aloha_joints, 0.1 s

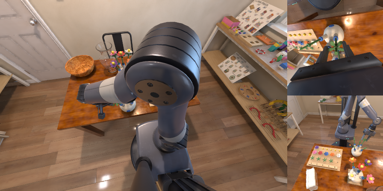R joints -63 23 102 -23 63 64, 288 279 215, 27 -24 -93, -15 94 -29, 47. Torso joints 476. Base. Head -8 60. Camera 7 146 745, 50 -7 -86, -13 -99 0
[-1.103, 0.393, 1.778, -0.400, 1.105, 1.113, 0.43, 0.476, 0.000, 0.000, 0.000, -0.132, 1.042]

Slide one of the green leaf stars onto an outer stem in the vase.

[-1.099, 0.396, 1.785, -0.403, 1.093, 1.114, 0.35, 0.476, 0.000, 0.000, 0.000, -0.133, 1.041]
